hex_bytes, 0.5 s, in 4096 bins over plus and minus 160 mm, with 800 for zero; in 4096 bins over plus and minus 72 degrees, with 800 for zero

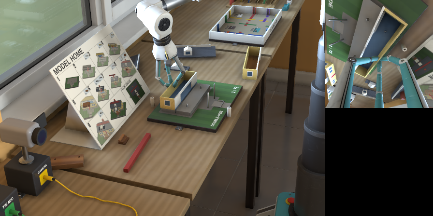R -1 883 1769, 13 95 27, -93 2 37, 0, tips 0 -7 198, 3 4 199, -4 4 198. Base. Camera 1750, -2 48 87, 100 4 0

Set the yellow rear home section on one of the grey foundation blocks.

7FC804811800800800E0280062E879A379438F55C29488F7800800800
